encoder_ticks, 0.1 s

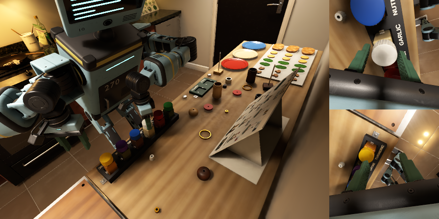R joints 112 83 -65 130 -76 106 100, 343 -376 1039, 0 0 -100, -78 -63 0, 58. L joints 120 -2 -92 96 -87 87 -23, 383 -98 943, 0 0 -100, -86 51 0, 53. Torso joints 412. Base. Camera 843 -455 1479, -53 56 -64, 77 62 -10
3326,2993,1314,3532,1184,3259,3188,58,3412,2024,997,3135,1063,3040,1782,53,412,0,0,2048

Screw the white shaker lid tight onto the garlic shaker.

3327,2993,1314,3532,1184,3259,3188,58,3415,2028,995,3140,1063,3032,2079,53,412,0,0,2048
